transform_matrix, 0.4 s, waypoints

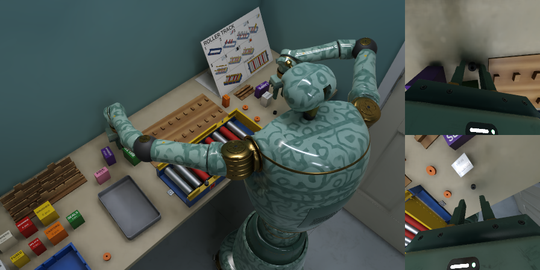R 445 -193 976, 0 0 -100, 0 -100 0, 32. L 533 531 864, 0 0 -100, 0 -100 0, 32. Base. Camera -458 600 2134, 56 -26 -79, -40 -92 1
right matrix: 1.000 -0.001 0.002 0.445 -0.001 -1.000 0.002 -0.193 0.002 -0.002 -1.000 0.976; gripper: 0.032
left matrix: 1.000 -0.003 0.001 0.533 -0.003 -1.000 -0.003 0.531 0.001 0.003 -1.000 0.864; gripper: 0.032
base: 0.000 0.000 0.000

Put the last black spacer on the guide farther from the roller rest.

left matrix: 1.000 -0.004 0.001 0.533 -0.004 -1.000 -0.002 0.531 0.001 0.002 -1.000 0.864; gripper: 0.000
